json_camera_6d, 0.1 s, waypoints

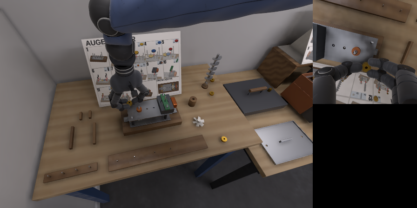R -108 0 611, -4 60 80, -92 30 -27, 11, tips 0 -17 158, 15 16 159, -15 16 159. Base. Camera 588, 4 -60 -80
{"arm": {"position": [-0.108, 0.000, 0.611], "rotation": [0.399, 0.742, -0.539, -0.916, 0.298, -0.268], "gripper": 0.011, "thumb": [0.000, -0.017, 0.158], "index": [0.015, 0.016, 0.159], "middle": [-0.015, 0.016, 0.159]}, "base": [0.000, 0.000, 0.000]}

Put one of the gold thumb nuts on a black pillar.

{"arm": {"position": [-0.108, 0.004, 0.617], "rotation": [0.397, 0.747, -0.534, -0.917, 0.297, -0.267], "gripper": 0.000, "thumb": [0.000, -0.014, 0.156], "index": [0.015, 0.012, 0.157], "middle": [-0.015, 0.013, 0.158]}, "base": [0.000, 0.000, 0.001]}
